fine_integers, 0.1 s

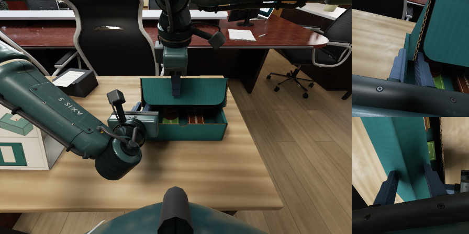R 469 -1 174, 19 -1 -98, -98 2 -19, 44. L 456 95 107, 97 -2 -25, -3 -100 -1, 16. Base. Head 0 44. Camera 111 0 396, 72 0 -69, 0 -100 0
46901,-135,17410,-20991,21505,-2031,4448,45612,9539,10653,24825,-429,19158,1613,0,0,0,-15,7673

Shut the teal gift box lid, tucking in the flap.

47021,-222,17222,-20957,21547,-2080,4373,43813,9732,10652,26080,-416,17371,1613,-4,9,0,3,7675
